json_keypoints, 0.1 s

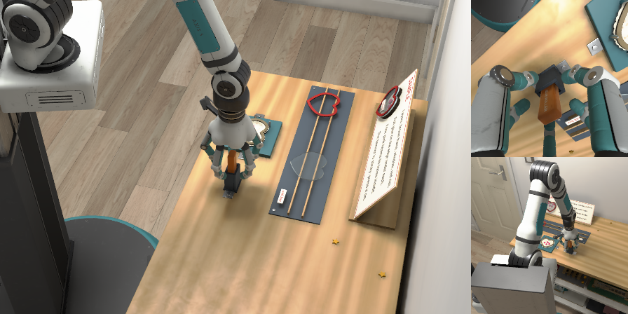R 461 -140 72, 0 0 -100, 94 -33 0, 62, tips 0 -38 147, 37 -12 147, 23 32 147, -24 33 147, -37 -12 147. Base. Camera 409 -1326 1273, 4 71 -70, 100 -6 -1
{"arm": {"points": [461.0, -139.1, 191.8, 422.5, -126.2, 71.7, 500.0, -153.1, 72.0], "thumb": [0.0, -37.8, 146.9], "index": [37.4, -11.8, 146.8], "middle": [23.1, 31.5, 146.9], "ring": [-23.6, 32.6, 146.7], "little": [-36.7, -11.7, 147.0]}, "base": [0.0, 0.0, 0.000]}

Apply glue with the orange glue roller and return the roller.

{"arm": {"points": [461.1, -139.1, 191.9, 427.0, -127.7, 71.7, 495.5, -151.5, 72.0], "thumb": [0.0, -31.8, 146.9], "index": [32.4, -10.8, 146.8], "middle": [20.1, 27.5, 146.9], "ring": [-20.6, 28.6, 146.7], "little": [-30.7, -9.7, 147.0]}}
